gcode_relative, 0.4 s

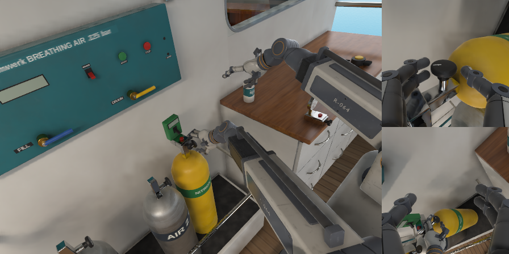R 647 -276 267, 77 10 -63, -37 -73 -58, 93, tips 0 -56 146, 12 55 146, -12 55 147. L 699 -33 32, 76 19 -62, -62 -8 -78, 48, tips 0 33 145, 12 -32 147, -12 -32 147. Camera 89 346 715, 66 -41 -63, -63 -76 -17

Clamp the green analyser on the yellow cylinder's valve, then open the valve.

T1 G91 G1 X0.0 Y0.0 Z0.0 A0.0 B0.0 C0.0 S93.8
T2 G91 G1 X-1.4 Y-1.1 Z-1.9 A2.3 B-17.9 C-0.5 S48.6
